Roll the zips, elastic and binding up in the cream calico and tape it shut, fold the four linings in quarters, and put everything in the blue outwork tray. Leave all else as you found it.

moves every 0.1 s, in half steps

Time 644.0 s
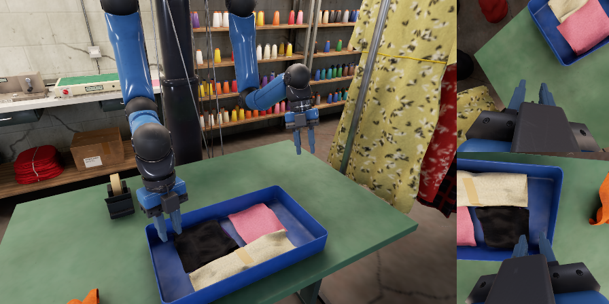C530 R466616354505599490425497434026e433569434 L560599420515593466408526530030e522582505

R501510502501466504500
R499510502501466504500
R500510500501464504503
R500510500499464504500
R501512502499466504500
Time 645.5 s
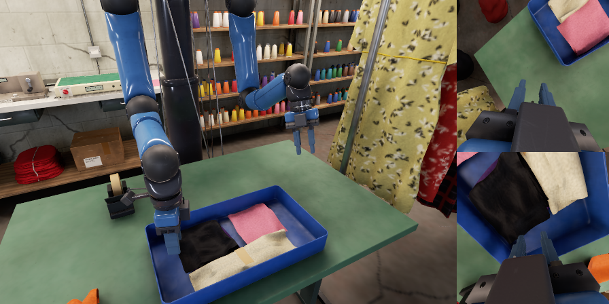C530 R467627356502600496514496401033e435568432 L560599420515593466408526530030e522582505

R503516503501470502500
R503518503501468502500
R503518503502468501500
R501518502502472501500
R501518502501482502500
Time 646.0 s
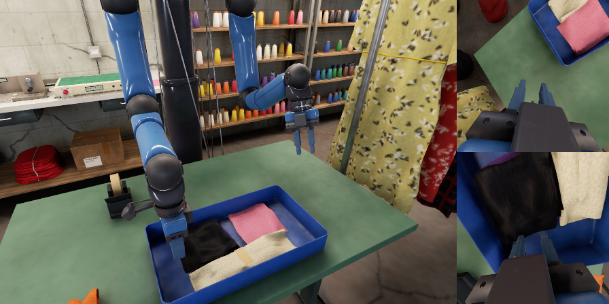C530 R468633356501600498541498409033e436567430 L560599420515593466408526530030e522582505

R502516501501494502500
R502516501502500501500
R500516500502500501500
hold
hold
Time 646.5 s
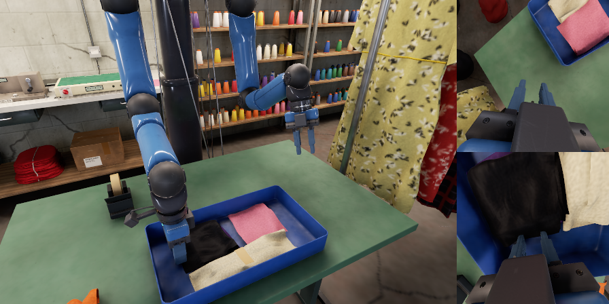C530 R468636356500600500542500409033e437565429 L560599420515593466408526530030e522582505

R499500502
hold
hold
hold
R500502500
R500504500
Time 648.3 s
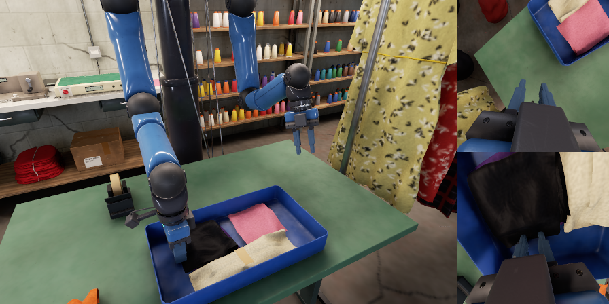C530 R468637356500600500542500409018e437565428 L560599421516593466408526530030e522582505

hold
R500504500498500499495
hold
R500504500500500500496
hold
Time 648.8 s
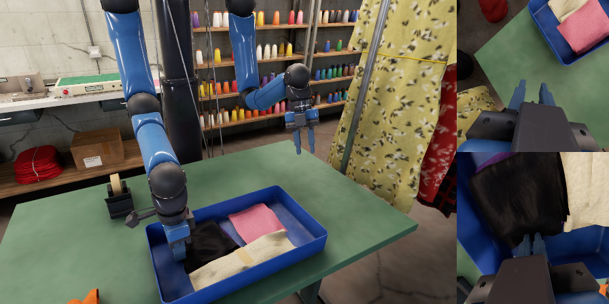C530 R468637357500600500542500409009e437565429 L560599421516593466408526530030e522582505

R498504499500500500497
hold
R500504500500500500497
hold
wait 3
R499498502499500502504
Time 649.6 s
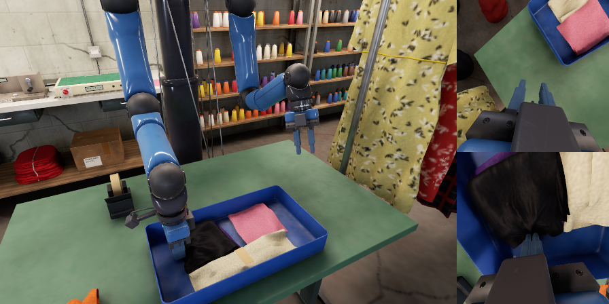C530 R468637356500600501542500409001e437565428 L560599421516593466408526530030e522582505

R501494502
R503492503
R503490503
R503488503
R503488503
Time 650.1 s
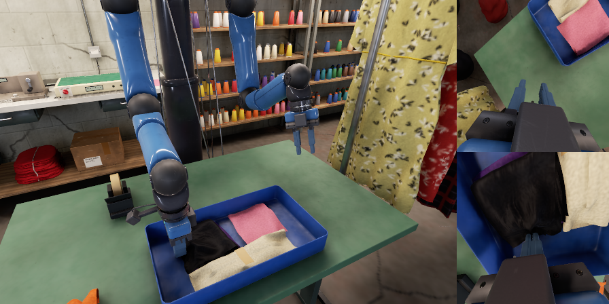C530 R469635357500600500542500409001e437566429 L560599420515593466408526530030e522582505

hold
hold
hold
R505492504
R510484507
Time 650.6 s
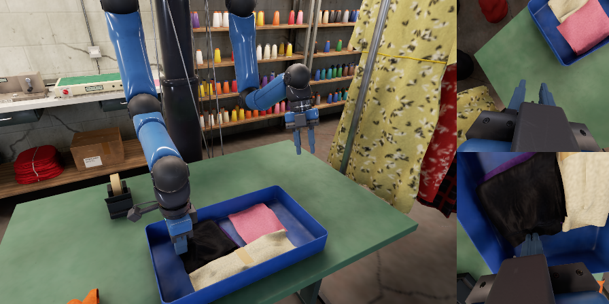C530 R470633358500600500542500409001e437566430 L560599420516593466408526530030e522582505

R514486510
R514490510
R516496509
R518500510
R514500508
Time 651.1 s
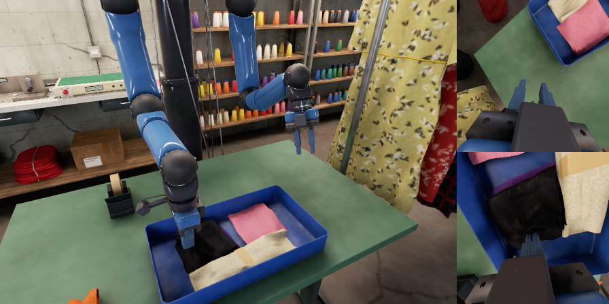C530 R474631360500600500542500409001e439566431 L560599420515593466408526530030e522582505

R510500507
R507504504
R502508501
R494510498
R490512497
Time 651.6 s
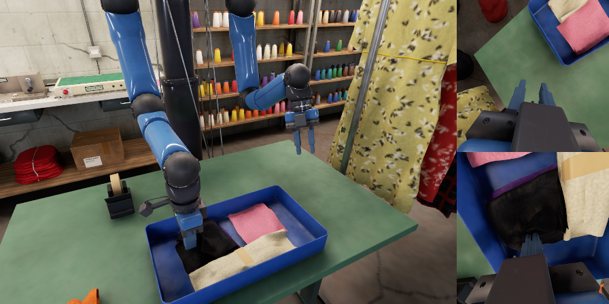C530 R475633361500600500542500409001e439566432 L560599421515593466408526530030e522582505

hold
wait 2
R500500500
hold
R494498498
R490496497
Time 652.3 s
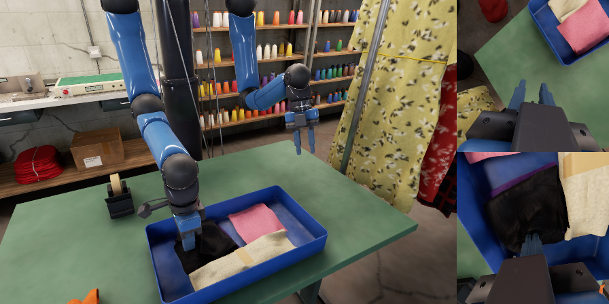C530 R474634360500600500542500409001e439566432 L560599421515593466408526530030e522582505

R489498497
R488500498
R490500499
R490502497
R490506497
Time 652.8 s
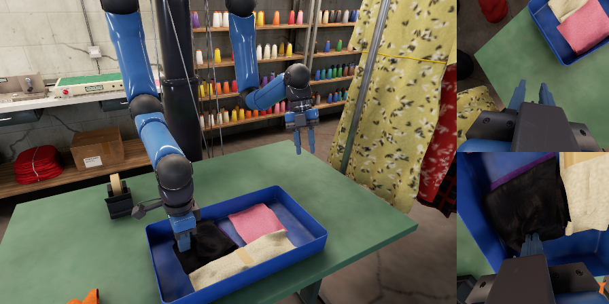C530 R471634360500600500542500409001e437567432 L560599421515593466408526530030e522582505

R492508498500500500523
hold
hold
R500500500
hold
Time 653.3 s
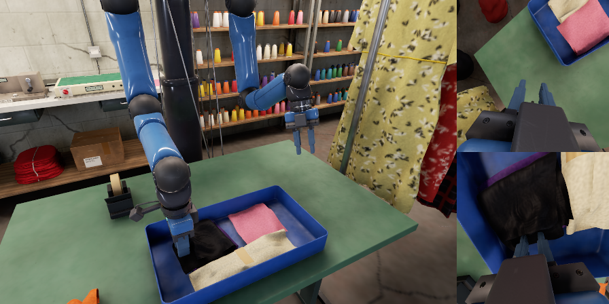C530 R470635359500600500542500409024e437567431 L560599420515593466408526530030e522582505

hold
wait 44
R498498501
R492496498
R487494494
R485490493
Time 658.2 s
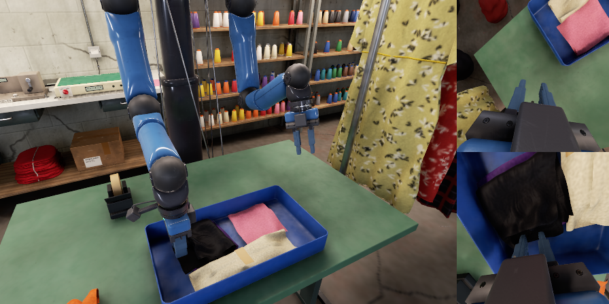C530 R468634359500600500542500409024e436567431 L560599421515593466408526530030e522582505

R485488493
R489486497498500499500
R493482496496500499504
R493476496
R495470496498500499506
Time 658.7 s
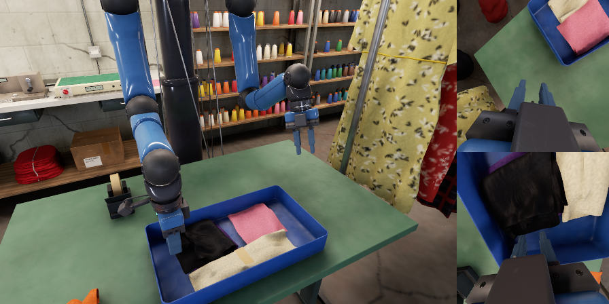C530 R465629357500600498542498409030e435568432 L560599421515593466408526530030e522582505

R496468499497500497500
R496468501
R498480501
hold
hold
hold
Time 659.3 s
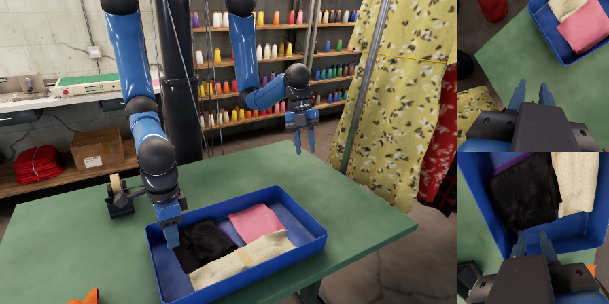C530 R465624357502600497542497409030e434569433 L560599420515593466408526530030e522582505

hold
R508510488500500500495
R515522477501500502500
R516526476503500503500
R515524479
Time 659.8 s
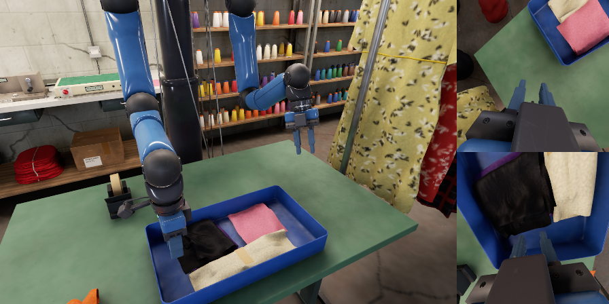C530 R468628353500600499542499409026e436565428 L560599421516593466408526530030e522582505

R513522483502500501500
R510520488502500501495
R506516494
R505516497500500500495
R503516497
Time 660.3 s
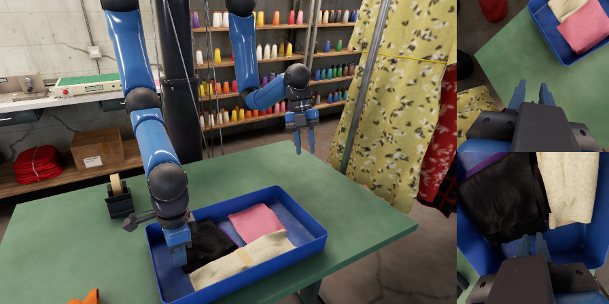C530 R470634350500600500542500409015e439559422 L560599421516593466408526530030e522582505

R503516497500500500495
R503514497
R502510499500500500497
R501508498
R501506498
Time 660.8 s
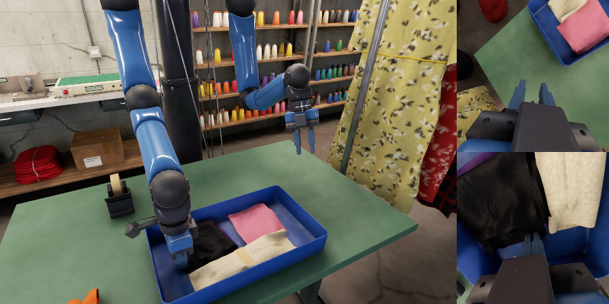C530 R471637349500600500542500409005e440557420 L560599421515593466408526530030e522582505

R498502499500500500497
hold
R496502499500500500507
R494502498
R490502497
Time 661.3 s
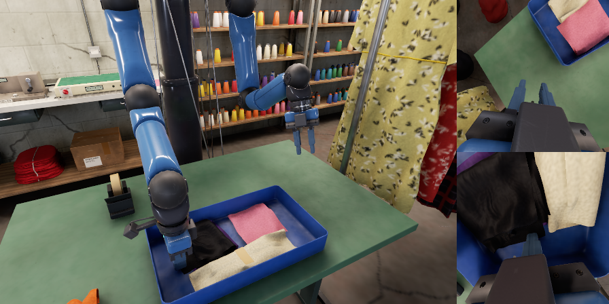C530 R470637349500600500542500409000e440556420 L560599421515593466408526530030e522582505

R489502497
R487502496
R483502495
R481502494
R481500494500500500506
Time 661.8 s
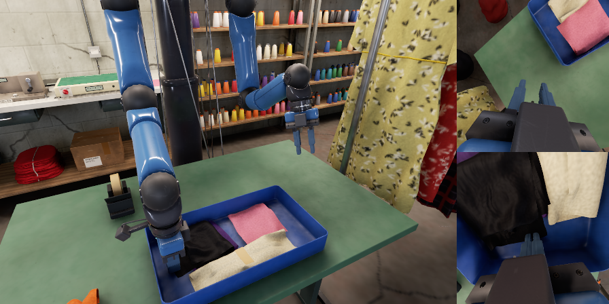C530 R466637348500600500542500409009e438557419 L560599421515593466408526530030e522582505

R486494498
R496486501500500500505
R501484504
R500488506500500500506
R501492509
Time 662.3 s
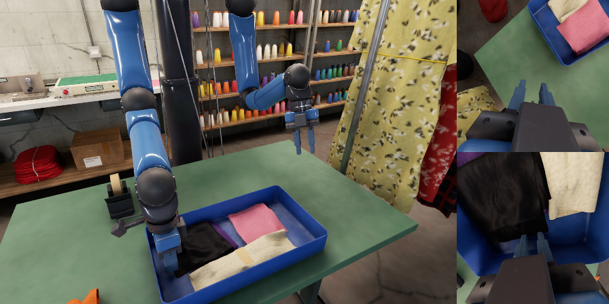C530 R465634348500600500542500409021e437559421 L560599421515593466408526530030e522582505

R503494509500500500506
R503498511
R504498514500500500506
R506498514
R505500516
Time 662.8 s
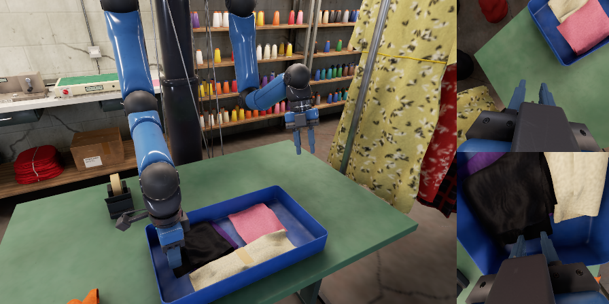C530 R466634352500600500542500409033e436562425 L560599420515593466408526530030e522582505

R503500511
hold
hold
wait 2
R502504492
R505508485
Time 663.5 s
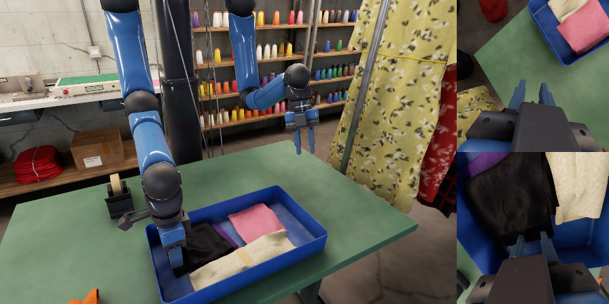C530 R467635352500600500542500409033e437562425 L560599421516593466408526530030e522582505

R505508485
R503508489
R502506494
R500506500
R500504500
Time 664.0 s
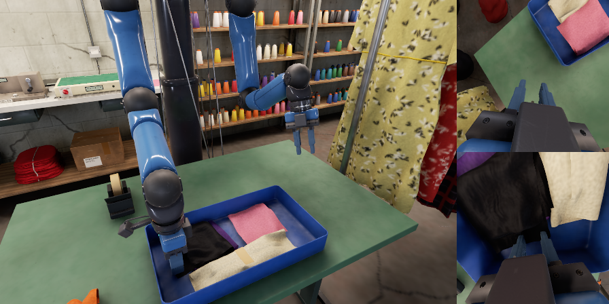C530 R467637350500600500542500409033e438559422 L560599420515593466408526530030e522582505

R501504498
R500504500
R500504500
hold
hold
R500504500500500500495
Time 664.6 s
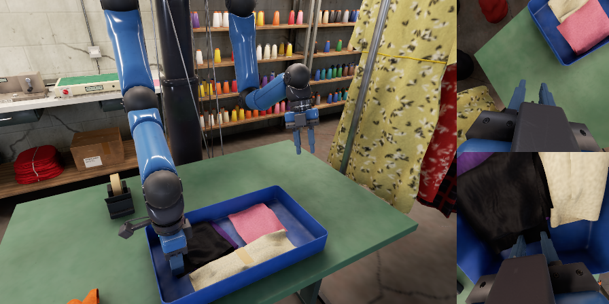C530 R467637349500600500542500409033e438558421 L560599421516593466408526530030e522582505

hold
hold
R499504502500500500495
hold
R499504502500500500495
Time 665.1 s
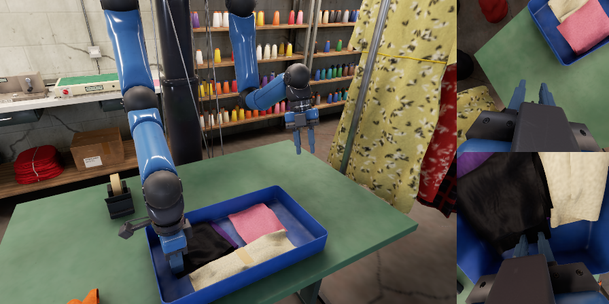C530 R468637349500600500542500409023e438558421 L560599421515593466408526530030e522582505

hold
R500504500499500502495
hold
R499504502500500500496
hold
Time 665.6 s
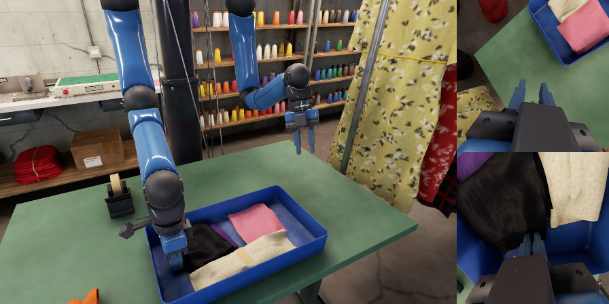C530 R468637349500600500542500409008e439558421 L560599421515593466408526530030e522582505

R498504501500500500497
hold
R499504502500500500497
hold
hold
R500504500500500500504
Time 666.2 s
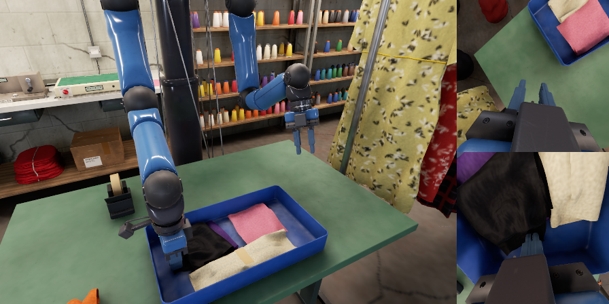C530 R468637349500600500542500409002e438558421 L560599421516593466408526530030e522582505

hold
hold
R498504501
hold
hold
hold
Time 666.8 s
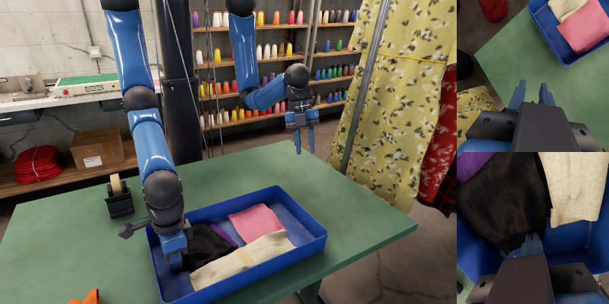C530 R468637349500600500542500409002e438558421 L560599421515593466408526530030e522582505

R505486506496500499500
R507468511492500498500
R510458514490500497500
R512456514493500496500
R512458514493500496500
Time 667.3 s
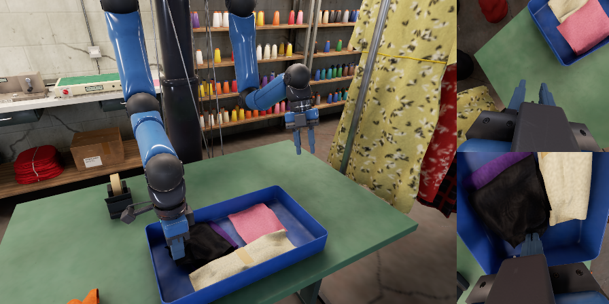C530 R470629352503600494542493410002e436565429 L560599420515593466408526530030e522582505

R514458515493500496500
R516460515490500497500
R519460514489500495500
R522460517489500495500
R523460520489500495500
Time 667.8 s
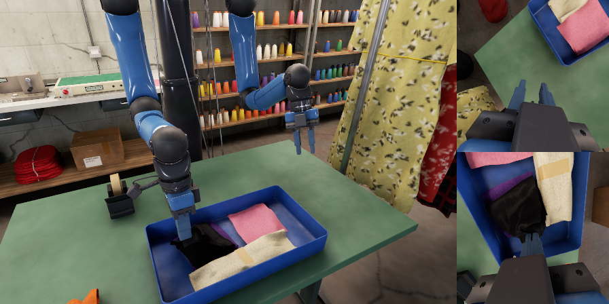C530 R475618356507599485542483411002e436570436 L560599420515593466408526530030e522582505

R523462520489500495500
R523462520489500495500
R523460520489500495500
R524458518489500495500
R520460517489500495500
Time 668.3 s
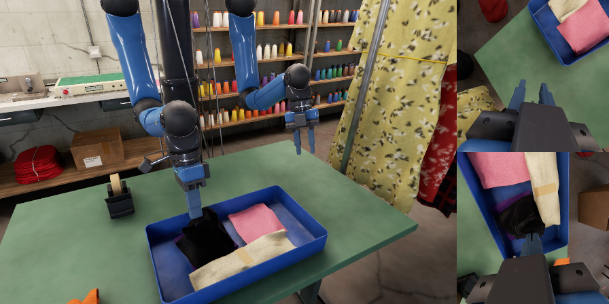C530 R481607361512596474540471413002e436574443 L560599420515593466408526530030e522582505

R518458516487500494500
R516456515487500494500
R514454515485500493500
R515452513485500493500
R513452512485500493500
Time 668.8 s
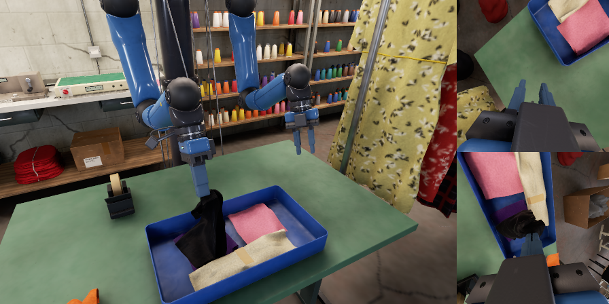C530 R486594365518591462538458418002e436576448 L560599421515593466408526530030e522582505

R512450514485500493500
R512450514485500493500
R510450509485500493500
R508450507485500493500
R506448506485500493500
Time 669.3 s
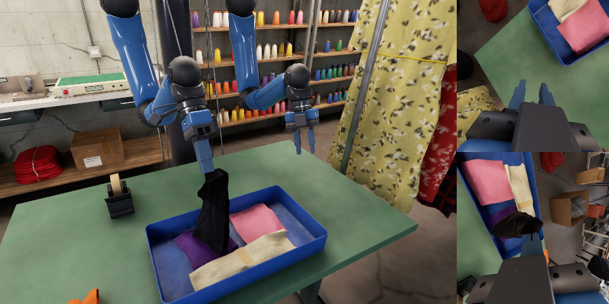C530 R489580369523583449535444425002e436577451 L560599421515593466408526530030e522582505

R503450503486500492500
R502450499488500492500
R502450499489500495500
R502450499489500497500
R501452496489500497500
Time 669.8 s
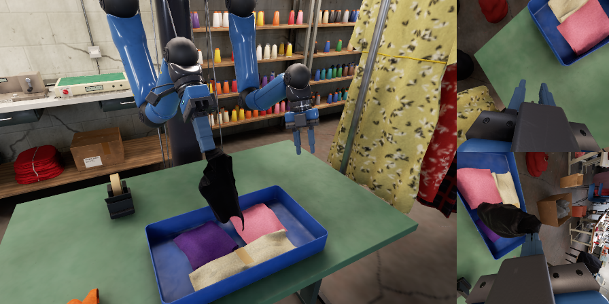C530 R489566369528575440532434432002e437576451 L560599420516593466408526530030e522582505

R501452496491500495500
R501450498491500495500
R501450498489500495500
R501452496489500495500
R501450496489500495500
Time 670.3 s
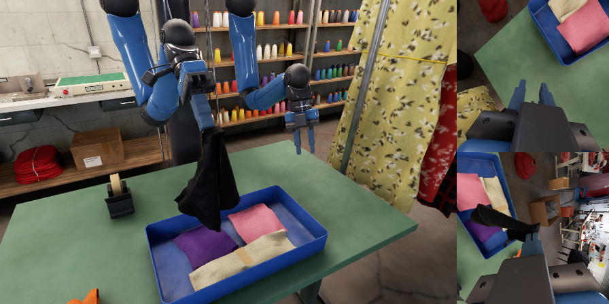C530 R490553368531568433528426439002e440575447 L560599421515593466408526530030e522582505

R501450496489500495500
R504452495489500495500
R504454495490500497500
R501472496494500498500
hold
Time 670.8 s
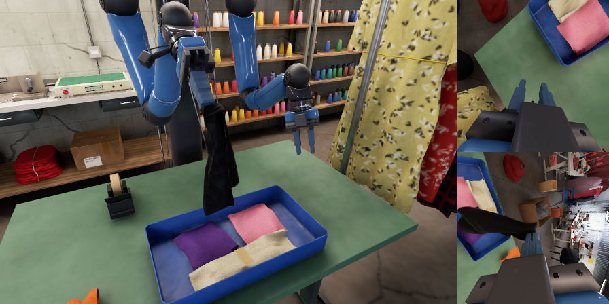C530 R490541367533561428526420445002e443572444 L560599421515593466408526530030e522582505

hold
hold
hold
hold
hold
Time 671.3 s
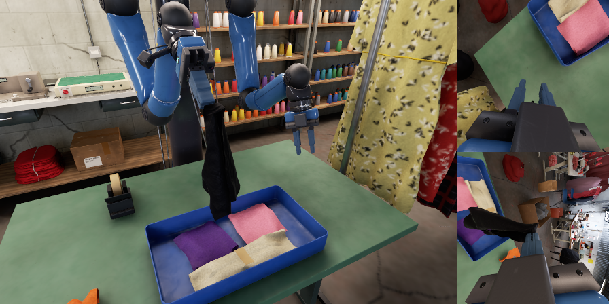C530 R490541366534560428526420445002e443572444 L560599421515593466408526530030e522582505

hold
hold
hold
hold
hold
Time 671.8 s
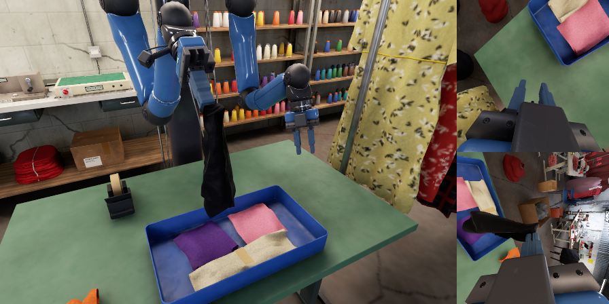C530 R490541366534560428526420445002e443572444 L560599420515593466408526530030e522582505

hold
hold
hold
hold
hold
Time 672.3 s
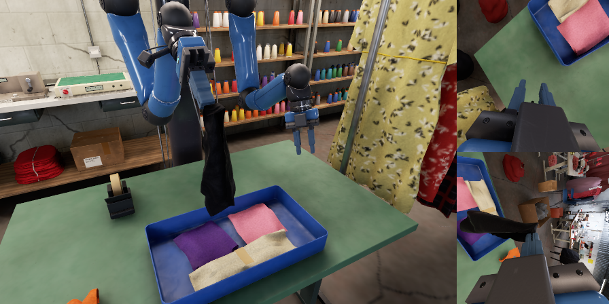C530 R490541366534560428526420445002e443572444 L560599420515593466408526530030e522582505

hold
hold
hold
hold
hold
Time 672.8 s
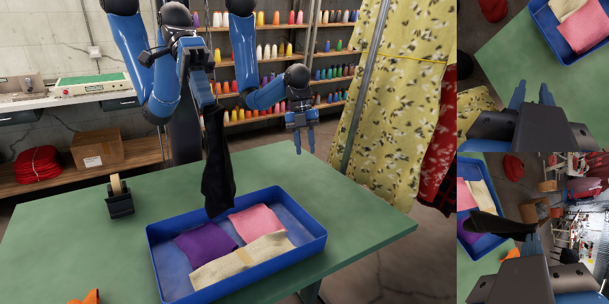C530 R490541366534560428526420445002e443572444 L560599421515593466408526530030e522582505

hold
hold
hold
hold
hold
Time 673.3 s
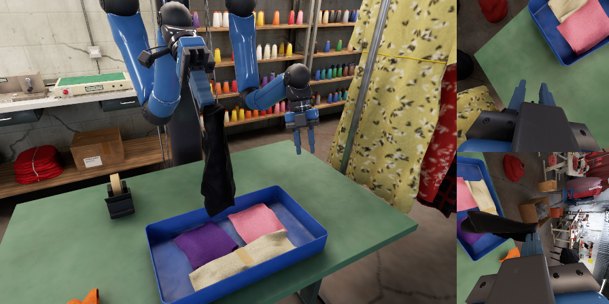C530 R490541366534560428526420445002e443572444 L560599421515593466408526530030e522582505

hold
hold
hold
hold
hold
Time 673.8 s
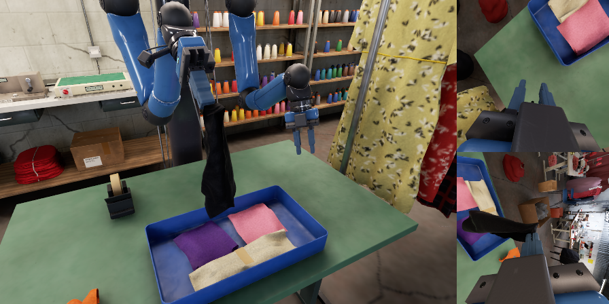C530 R490541366534560428526420445002e443572444 L560599421515593466408526530030e522582505

hold
hold
hold
hold
hold
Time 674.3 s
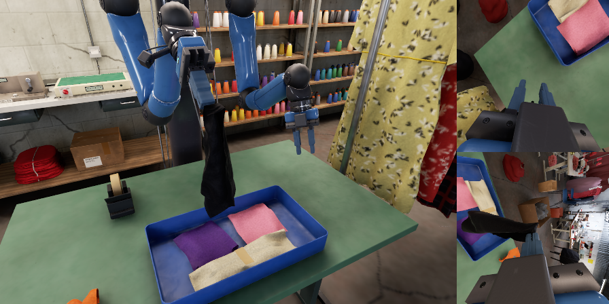C530 R490541366534560428526420445002e443572444 L560599421515593466408526530030e522582505

hold
hold
hold
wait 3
B493500500
B480500500
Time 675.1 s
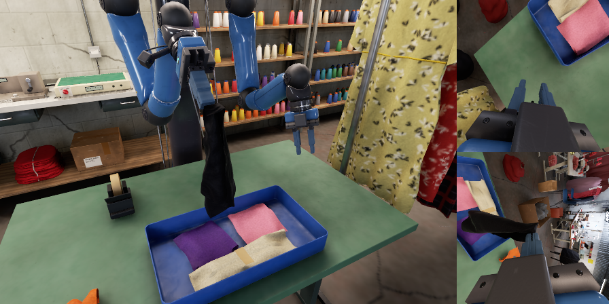C530 R490542367534561428526420445002e442572445 L560599421515593467408526530030e521582506

B465499500
R493490515 B453499500
B445499500
B443499500
B448499500
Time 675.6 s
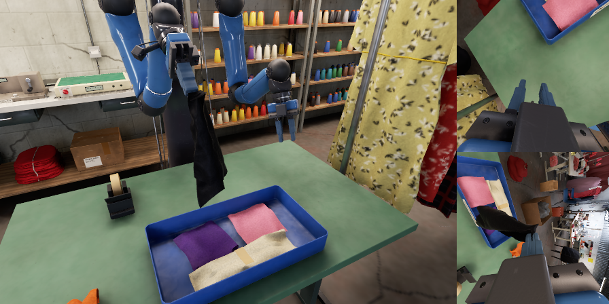C530 R478541391534560428525420446002e431572468 L548599445516593466408526530030e510582528

B458499500
B472499500
B487500500
hold
hold
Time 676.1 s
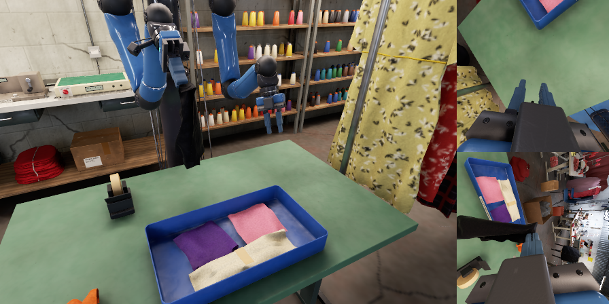C530 R472541403534560428525420446002e425572480 L542599457516593466408526530030e504582541

hold
hold
hold
hold
hold
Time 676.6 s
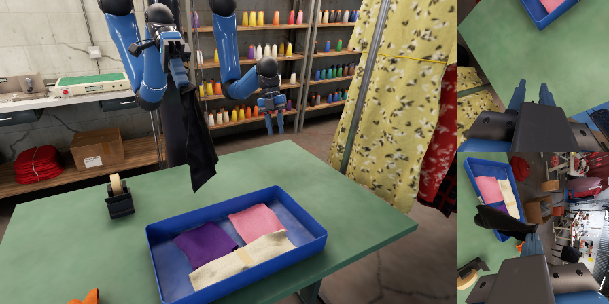C530 R473541403534560428525420445002e425572480 L543599456516593466408526530030e504582540

hold
hold
hold
hold
hold
